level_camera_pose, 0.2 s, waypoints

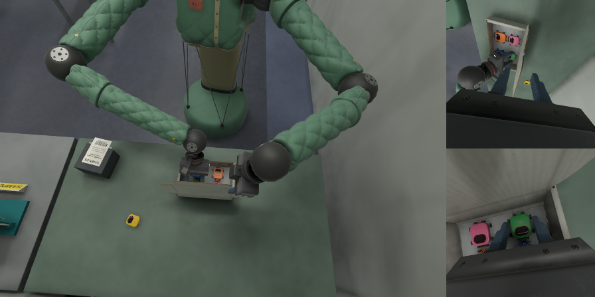R -97 898 228, -5 83 -56, -100 0 9, 49. L 44 654 175, -34 94 3, -8 0 -100, 44. Base. Camera 922, 2 92 40, 100 -2 0
R476724307495583444400500509049 L511663294466594503492500400044 B500500500

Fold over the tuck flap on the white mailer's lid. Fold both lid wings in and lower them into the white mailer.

R476723307 L510663294
